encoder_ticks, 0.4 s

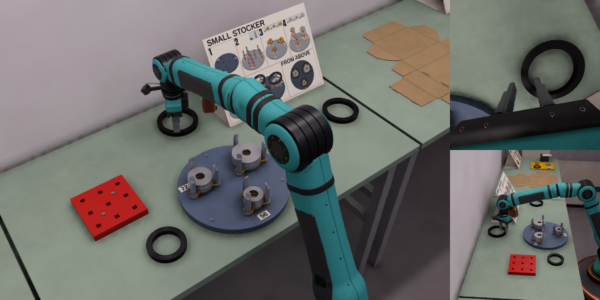R joints -23 21 85 0 74 122, 796 306 849, 0 0 -100, 99 -16 0, 38. Camera -428 429 1899, 70 -16 -69, -24 -97 -2
1790,2283,3014,2048,2893,3432,38

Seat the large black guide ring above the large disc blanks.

1792,2291,3041,2048,2858,3431,38
